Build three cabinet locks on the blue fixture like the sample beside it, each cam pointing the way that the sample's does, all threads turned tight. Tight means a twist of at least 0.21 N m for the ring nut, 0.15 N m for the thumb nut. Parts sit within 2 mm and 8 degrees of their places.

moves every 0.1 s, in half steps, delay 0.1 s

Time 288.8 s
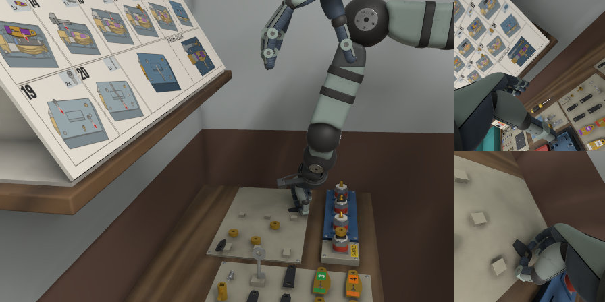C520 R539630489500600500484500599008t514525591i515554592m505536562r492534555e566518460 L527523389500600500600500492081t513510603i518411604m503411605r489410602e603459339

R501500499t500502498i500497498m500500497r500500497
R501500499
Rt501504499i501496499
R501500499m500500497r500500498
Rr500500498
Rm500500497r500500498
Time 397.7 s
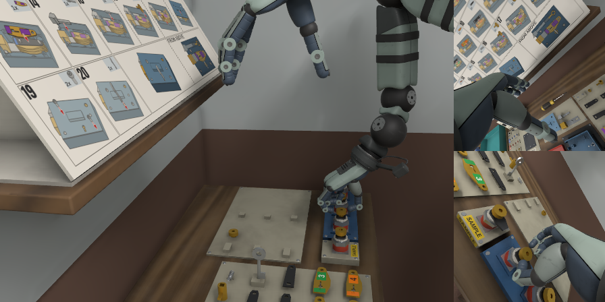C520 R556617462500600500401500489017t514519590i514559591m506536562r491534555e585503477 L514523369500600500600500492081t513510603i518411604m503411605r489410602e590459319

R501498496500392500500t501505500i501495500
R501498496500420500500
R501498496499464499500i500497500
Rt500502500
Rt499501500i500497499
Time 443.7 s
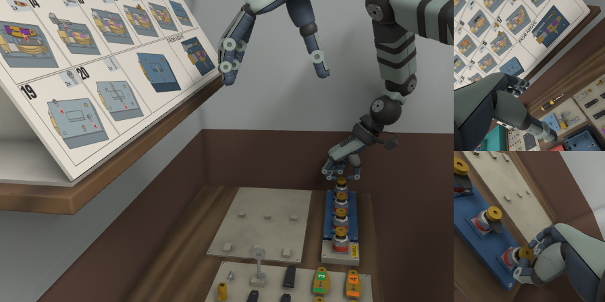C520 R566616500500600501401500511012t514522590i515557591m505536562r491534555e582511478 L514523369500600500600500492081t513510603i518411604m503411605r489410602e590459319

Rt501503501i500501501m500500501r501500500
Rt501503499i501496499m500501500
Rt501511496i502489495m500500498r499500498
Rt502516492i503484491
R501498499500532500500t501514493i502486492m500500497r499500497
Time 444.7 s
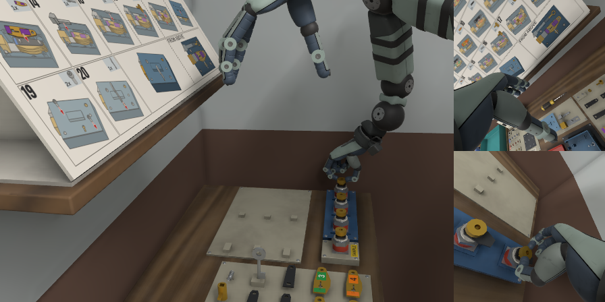C520 R566616500500600500420500560008t514525590i517553591m505537557r491534551e577505472 L514523369500600500600500492081t513510603i518411604m503411605r489410602e590459319

R504502496501576499500t502510496i499490496m500500498r500501498
R504502496501580499500t502509496i499491496m500500498r500501498
R503502497501586499500t503508497i501492497m500500498r500501498
R504502499500594500500
R503500497500602500500t502507497i501493497m500501499r500501499
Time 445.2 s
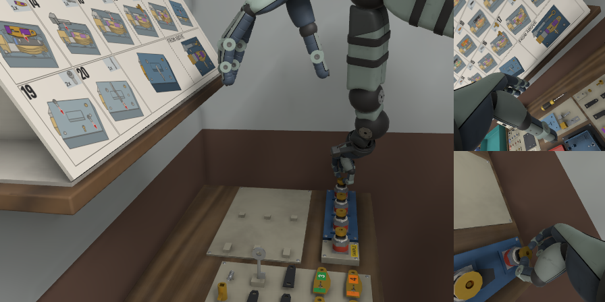C520 R566617500500600500484500599008t514525590i515553591m505537554r491535548e567502459 L514523369500600500600500492081t513510603i518411604m503411605r489410602e590459319

R503500497501606499500m500501499r500501499
R503502497501608499500t501506498i501494498
R503500497501610499500
R503500497500610500500i501495498
R501502499500610500500t501506498
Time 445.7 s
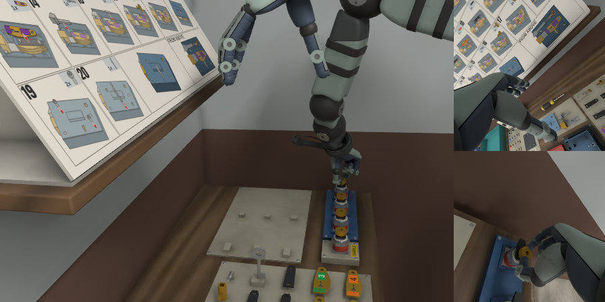C520 R566617500500600501573500568009t514524590i515553591m505538553r491536547e565507458 L514523369500600500600500492081t513510603i518411604m503411605r489410602e590459319

R501502499499610499500t501505498i500496498
R501502499500610500500
R501502499500608500500
R501500499499602501500t501503499i500497499
R503500500499564501500t500501500i500499500
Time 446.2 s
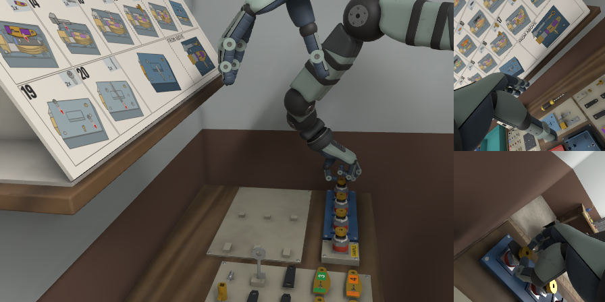C520 R566617499500600501596500472009t514525590i515553591m505538553r491536547e570518470 L514523369500600500600500492081t513510603i518411604m503411605r489410602e590459319

R504500499500518500500t500499500i500501500
R504498496500460500500
R504498496500414500500t500499500i500501500
R503498497500394500500t500498500i500501500
R504498499499392501500t499496501i500503500
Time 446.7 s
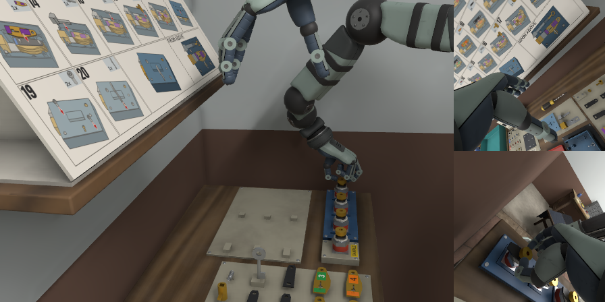C520 R566617499500600500597500476011t514523590i515555592m505538553r491536547e570518470 L514523369500600500600500492081t513510603i518411604m503411605r489410602e590459319

R506498500499390501500t499495501i500505500e475454452
R504498501500390500500t500496500
R501498501501392501500t500499500m500499504r500499504
R500498500501392501500m500498506
R500498500500392500500m500499507r500499504
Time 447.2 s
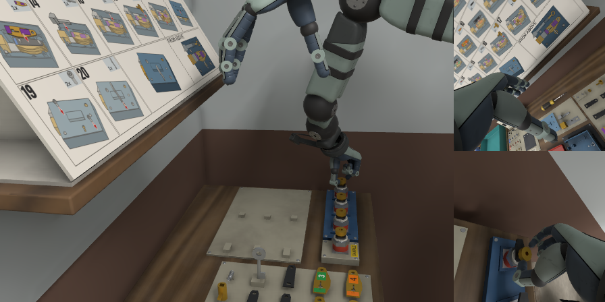C520 R567617500500600500571500570018t513518591i514560592m505538553r491536548e564507458 L514522369500600500600500492081t513510603i518411604m503411605r489410602e590459319

R500498500500392500500t501501500m500500505r500499505
R501498501500398503500m500501504
R501498501500404503500i499500500
R500498500500412500500r500500502
R500498500500418500500
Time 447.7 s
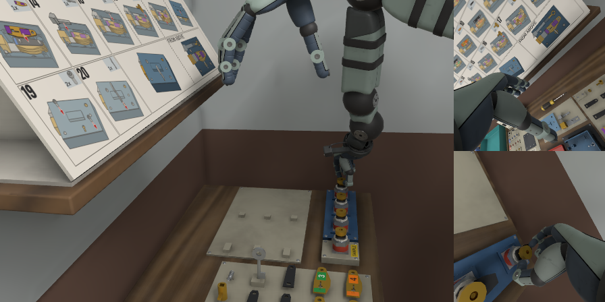C520 R567617500500600499481501598017t514519591i514560592m505537562r491534554e567502460 L514523369500600500600500492081t513510603i518411604m503411605r489410602e590459319

R500498500499420501500
R499498499499420501500
R497496500501418501500
R497496500500412503500t500502500i500497500
R497498497499402501500t501505500i501495500
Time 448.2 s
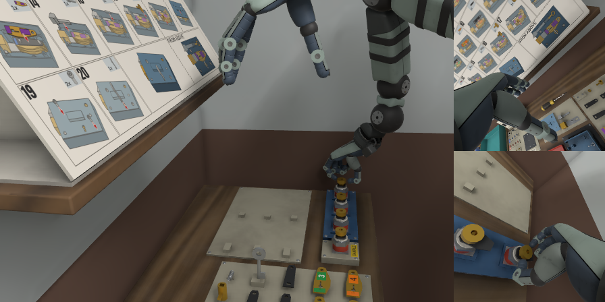C520 R566616501501600500419501558017t514519591i514560592m505537562r491534556e578504472 L514523369500600500600500492081t513510603i518411604m503411605r489410602e590459319

R499498496499410501500i501495500
R500498497500448503500t500503500i500495500
Rt500502500i500497500
R501498496t500502498i501495498r500500499
Rt500508496i502490495m500500497r500500497
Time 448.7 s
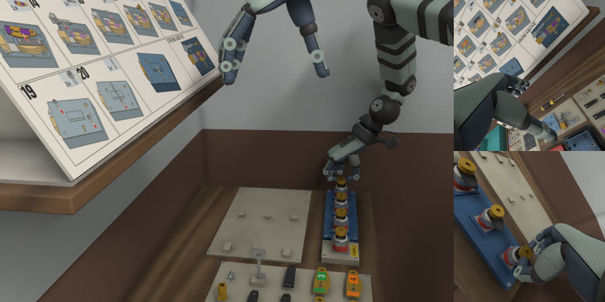C520 R566616500500600500400500503010t515523591i514555592m505537562r491534556e583511479 L514523369500600500600500492081t513510603i518411604m503411605r489410602e590459319

Rt501513493i503486492
Rt501512495
R503498497500516500500t501513494i502486493m500500497r500500498
R503500497500556497500t501512495i502487494r500500498
R503500497501586499500t502511495i502488494m500500497r500500498
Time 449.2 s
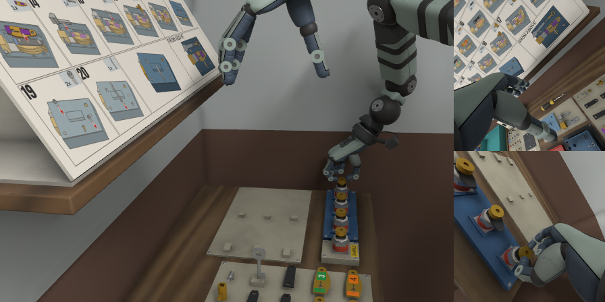C520 R566616500500600500400500508009t514524590i515554591m505537559r491534552e583511479 L514523369500600500600500492081t513510603i518411604m503411605r489410602e590459319

R503500497501590499500t502511496m500500497r500500498
R503502497500584500500t503510496i502489495r500501498
R503502497500580500500t502509496m500500498r500501498
R504502496500578500500i502490496m500500498r500501498
R501502496501580499500t502508497r500501498
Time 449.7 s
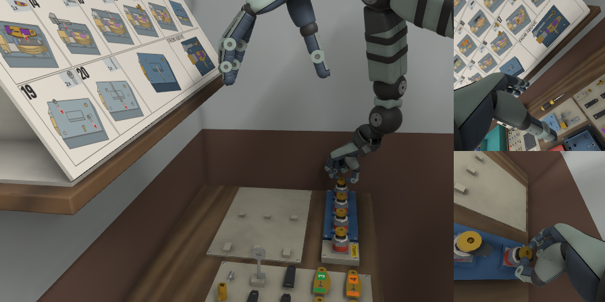C520 R566617500500600499436501576009t514524590i515554591m505537555r491535549e575502468 L514523369500600500600500492081t513510603i518411604m503411605r489410602e590459319

R501500496501586499500i501491496m500501498
R501500496503590500500
R503500497503596500500t503508497
R503500497501602499500
R500500497501604499500t503507498
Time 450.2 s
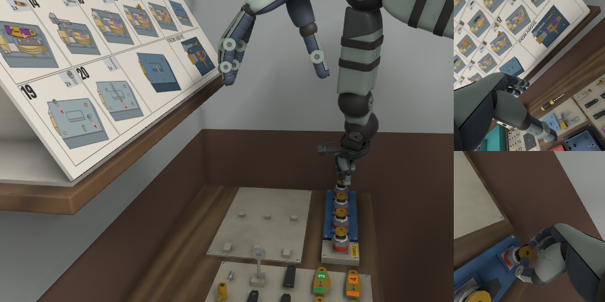C520 R567617500500600500511500599009t513524590i515554591m505538552r491536547e566503457 L514523369500600500600500492081t513510603i518411604m503411605r489410602e590459319

R500500497500606500500
R500500497501604501500i501492497
R501500499500604500500t502506498
R501500499500604500500i501493497
R500500497500604500500
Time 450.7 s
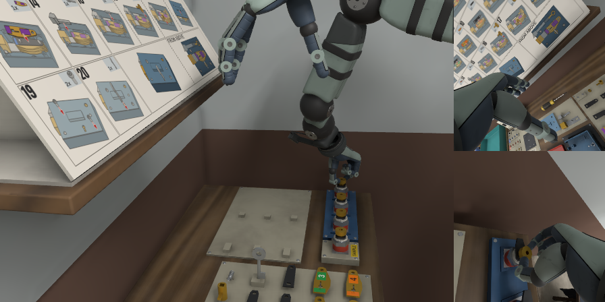C520 R566617499500600500583500555009t514524590i515553591m505538552r491536547e566509461 L514523369500600500600500492081t513510603i518411604m503411605r489410602e590459319

R500500497500606500500t502505498i501494497
R501500499500600500500t502504499i501496498
R503500500500566500500t500501499i500498499
R503498500t499500500i500500501
R503498497500468500500t500499500i500501500
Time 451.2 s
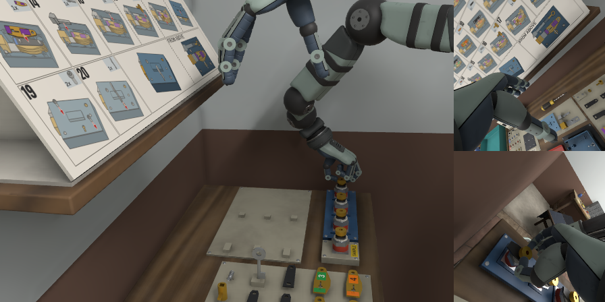C520 R566617499500600500593500464010t514524590i515553591m505538552r491536547e571520471 L514523369500600500600500492081t513510603i518411604m503411605r489410602e590459319

R504498496500422500500i500501500
R503498497500400500500t500498500
R504498499499396501500t499497500i499502499
R504498501500396500500t499495500i499504500e478460455
R504498501500398500500t500497500i500504500m500500501r500500501
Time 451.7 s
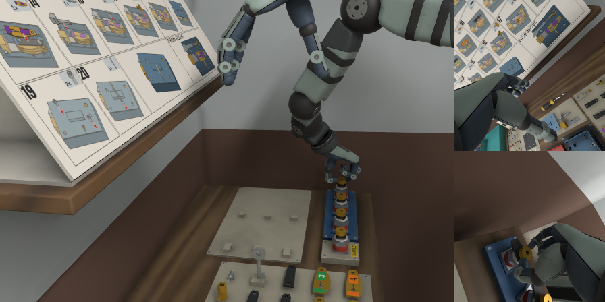C520 R566617499500600500596500528013t514522590i515555592m505538552r491536547e567512464 L514523369500600500600500492081t513510603i518411604m503411605r489410602e590459319

R503498500500396500500i500503500m500499505r500499504
R500498500500396500500
R500498500500398500500m500500505r500499505
R501498501500398503500m500500505r500499504
R500498500500404503500m500500505r500499504
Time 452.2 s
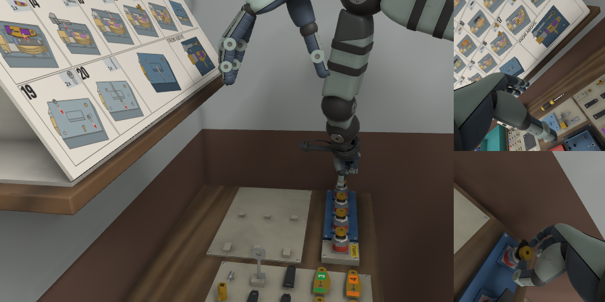C520 R567617500501600500530500595017t514519590i514559591m505537557r491535551e564504456 L514523369500600500600500492081t513510603i518411604m503411605r489410602e590460319

R500498500501412501500m500499504
R500498500500416500500
R500498500500420500500
R499498501499422501500
R499498501499420501500
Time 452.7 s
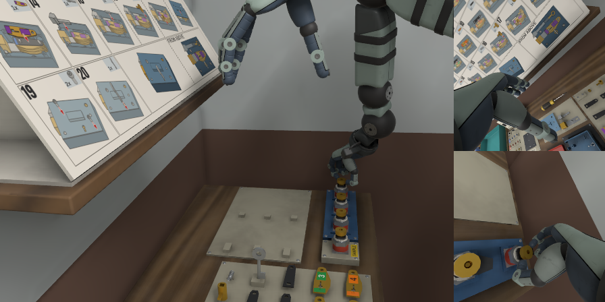C520 R567617500501600500450501587017t514519590i514560591m505536562r491534555e572502465 L514523369500600500600500492081t513510603i518411604m503411605r489410602e590460319

R500496500499416501500
R499498499499410501500t500503500i500497500
R497498497500402503500t500505500i500495500
R500498497500418503500
R500498497501456501500i500496500
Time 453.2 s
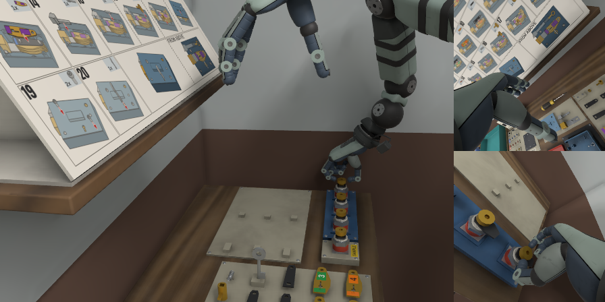C520 R566617500500600500403500523014t514521590i514557591m505536562r491534555e582509477 L514523369500600500600500492081t513510603i518411604m503411605r489410602e590460319

R500498497500486500500t500502500i500499500
hold
Rt501502498i501496498m500500499
R503498497500520500500t501505497i502492496m500500497r500500497
R503500497500562500500
